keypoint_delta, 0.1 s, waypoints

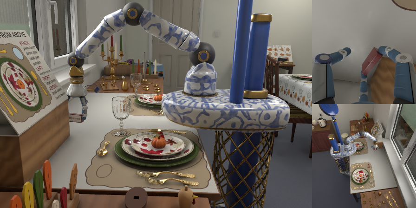R -354 383 1248, 0 100 0, -29 0 -96, 77, tips 0 -44 147, 42 23 147, -42 23 147. Base. Camera 457, 0 25 97, 100 -2 0

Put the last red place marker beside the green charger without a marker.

R500478500495500486505500514t500500500i492499499m509498499 B500501500
